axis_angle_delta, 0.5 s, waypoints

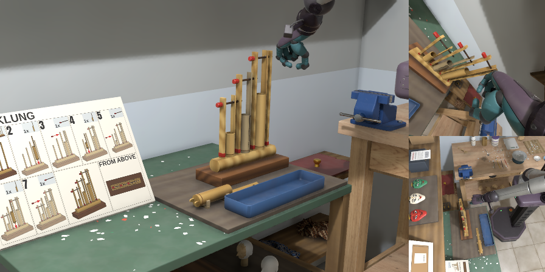R 486 110 338, 6 -41 -91, 100 7 3, 7, tips 17 30 105, 18 61 106, 6 44 73, -10 40 65, -21 39 59. Camera -512 1214 537, 76 -60 -26, -61 -79 1

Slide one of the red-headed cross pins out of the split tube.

position: 4.7 12.0 0.5; rotation: -0.99 -0.11 0.11 12.7; gripper: 1.1; thumb: 0.0 -0.2 0.1; index: -0.1 0.4 0.2; middle: 0.0 0.0 0.1; ring: 0.0 0.0 0.1; little: 0.0 0.0 0.1
